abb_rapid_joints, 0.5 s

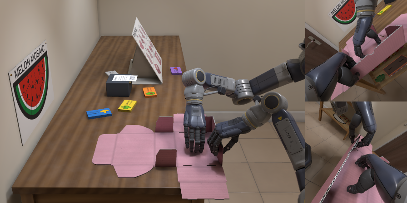R joints 15 61 -48 69 75 -89 -52, 531 -15 797, 2 1 -100, -1 100 1, 76, tips 15 1 124, 21 92 125, 4 92 125, -12 92 122, -28 94 108. L joints 28 44 -62 120 14 -99 41, 466 79 827, 16 -1 -99, -98 12 -16, 6, tips 13 -40 121, 20 -59 123, 4 -62 122, -12 -65 122, -28 -67 110. Torso joints 414. Base. Camera 681 1062 1464, 1 -91 -42, -100 -1 -1
T_ROB_R: MoveAbsJ [15.1,60.8,-47.5,68.9,74.6,-89.0,-52.1], vmax, fine, tool0;
T_ROB_R: g_MoveTo 76.1;
T_ROB_R: Set_thumb [15.0,0.9,124.5];
T_ROB_R: Set_index [21.1,92.2,125.2];
T_ROB_R: Set_middle [4.0,91.6,125.3];
T_ROB_R: Set_ring [-12.4,92.4,121.9];
T_ROB_R: Set_little [-27.6,93.6,107.6];
T_ROB_L: MoveAbsJ [27.8,43.5,-61.9,120.1,13.6,-99.3,41.1], vmax, fine, tool0;
T_ROB_L: g_MoveTo 5.8;
T_ROB_L: Set_thumb [13.3,-39.6,120.6];
T_ROB_L: Set_index [19.7,-58.7,122.7];
T_ROB_L: Set_middle [4.2,-61.9,122.4];
T_ROB_L: Set_ring [-12.2,-64.6,121.7];
T_ROB_L: Set_little [-28.0,-66.7,109.7];
Set_torso [414.3];
Set_base [0.0,0.0,0.0];

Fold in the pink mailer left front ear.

T_ROB_R: MoveAbsJ [14.9,59.6,-48.3,67.6,74.0,-88.3,-53.1], vmax, fine, tool0;
T_ROB_R: g_MoveTo 73.7;
T_ROB_R: Set_thumb [15.9,7.8,125.3];
T_ROB_R: Set_index [21.1,92.0,125.2];
T_ROB_R: Set_middle [3.0,101.4,126.4];
T_ROB_R: Set_ring [-12.3,92.3,121.9];
T_ROB_R: Set_little [-27.6,94.6,107.1];
T_ROB_L: MoveAbsJ [26.7,44.2,-61.3,119.5,14.5,-99.4,41.4], vmax, fine, tool0;
T_ROB_L: g_MoveTo 0.0;
T_ROB_L: Set_thumb [16.4,-41.9,121.4];
T_ROB_L: Set_index [20.6,-56.1,123.5];
T_ROB_L: Set_middle [4.3,-61.2,124.4];
T_ROB_L: Set_ring [-12.2,-59.0,121.7];
T_ROB_L: Set_little [-27.0,-60.8,109.7];
Set_torso [413.2];
Set_base [0.0,-0.1,0.0];
